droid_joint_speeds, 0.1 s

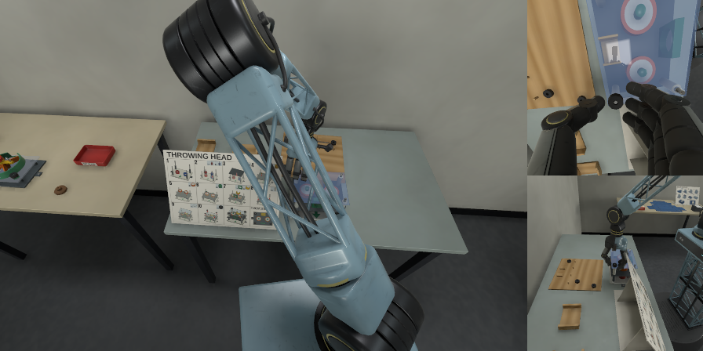R joints -41 42 -53 120 51 44 157, 611 -14 972, 0 1 -100, -92 39 0, 35, tips 0 -30 176, 30 26 178, 0 28 179, -30 26 178. Torso joints 569. Base. Camera 15 194 1714, 61 -8 -79, -12 -99 0

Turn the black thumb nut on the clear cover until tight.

[0.13, -0.10, 0.19, -0.01, -0.18, -0.10, -0.72, 0.78, 0.000, 0.000, 0.000, 0.000, 0.000, 0.000, 0.000, 0.000, 0.000, 0.000, 0.000, 0.000, -0.001, 0.000, 0.000, 0.00]
